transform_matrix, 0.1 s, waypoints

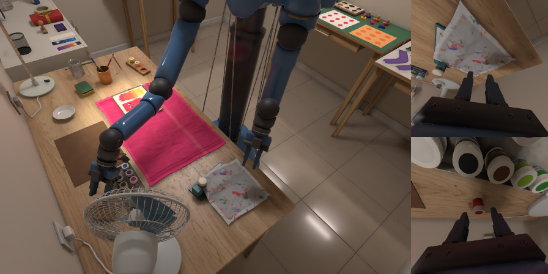R 823 -253 805, 59 -3 -81, 6 100 0, 50. L 510 220 869, 57 0 -82, 0 100 0, 30. Base. Camera 1085 224 1656, -61 -20 -76, -37 93 5
right matrix: -0.809 0.062 0.585 0.823 0.052 0.998 -0.034 -0.253 -0.586 0.003 -0.810 0.805; gripper: 0.050
left matrix: -0.820 0.000 0.572 0.510 0.000 1.000 -0.001 0.220 -0.572 -0.001 -0.820 0.869; gripper: 0.030
base: 0.000 0.000 0.000

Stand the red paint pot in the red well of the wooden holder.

right matrix: -0.808 0.062 0.586 0.834 0.052 0.998 -0.034 -0.254 -0.587 0.003 -0.810 0.782; gripper: 0.046
left matrix: -0.818 -0.004 0.576 0.510 -0.007 1.000 -0.004 0.220 -0.576 -0.008 -0.818 0.869
